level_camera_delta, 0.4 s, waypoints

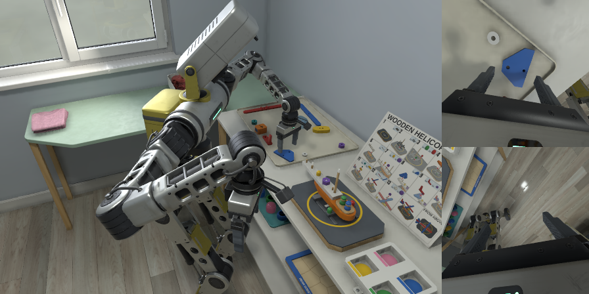R 34 578 524, 0 100 0, -34 0 -94, 110. L 261 863 1249, 0 100 0, -78 0 -63, 84. Base. Camera 917, -2 57 82, 100 4 0

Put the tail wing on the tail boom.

R500500500 L500537500500500500500 B500500500
